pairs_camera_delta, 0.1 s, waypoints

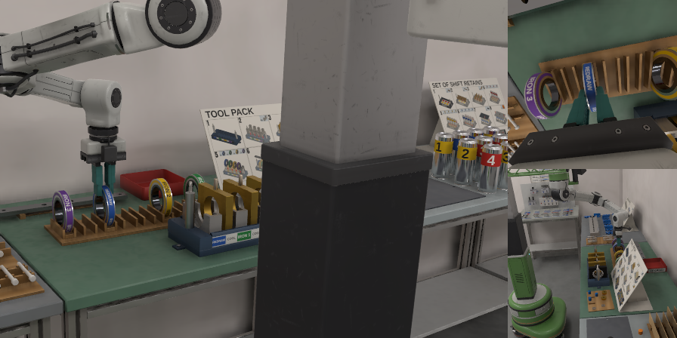R -358 48 1635, -5 97 26, 83 -10 54, 18. Base. Camera 584, 5 -97 -26

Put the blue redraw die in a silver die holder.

position x=+1 y=-13 z=-2 rotation rx=+0.3 ry=-0.2 rz=+0.0 grip=-18 | base forward=+0 left=+0 turn_left=+0.0
